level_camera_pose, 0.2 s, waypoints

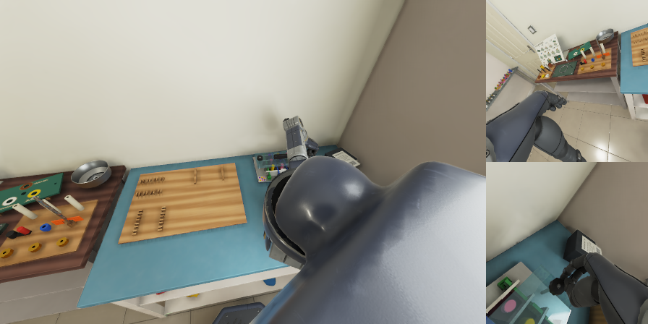R 315 604 669, 1 100 -2, 96 -1 29, 0, tips 16 58 114, 25 64 124, 5 55 121, -10 41 59, -22 40 54. L -497 318 -193, 0 100 0, 79 0 -62, 96, tips 15 12 123, 21 -106 124, 4 -106 125, -13 -107 122, -28 -104 102. Base. Head -52 44. Camera 693, 0 70 72, 100 0 0
R579651417501600498596499529000t500500500i500500500m500500500r500500500l500500500 L376580202500600500579500438096t500500500i500500500m500500500r500500500l500500500 B500500500 E500500

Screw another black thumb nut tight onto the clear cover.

R577652418500600498595500530046t497455511i500515501m500521504r500500503l501500502 B500500499
